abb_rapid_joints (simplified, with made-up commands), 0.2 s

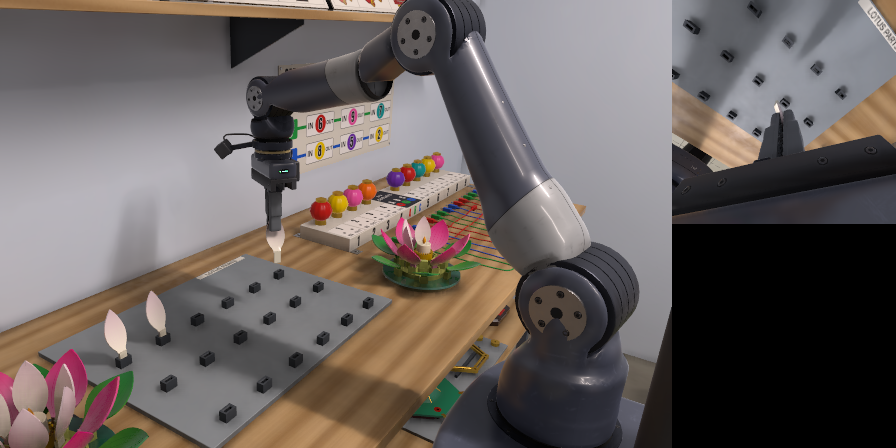R joints 9 43 61 2 78 -68, 590 -73 174, -5 3 -100, 86 -51 -6, 3. Torso joints 470. Base. Camera -26 664 525, 51 -79 -34, -83 -56 4
MoveAbsJ [8.6,43.2,61.5,1.6,78.2,-68.0], v10, fine, tool0;
g_MoveTo 3.1;
Set_torso [470.1];
Set_base [0.0,0.0,0.0];

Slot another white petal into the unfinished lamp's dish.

MoveAbsJ [14.6,39.8,64.7,2.0,78.3,-60.2], v300, fine, tool0;
g_MoveTo 0.2;
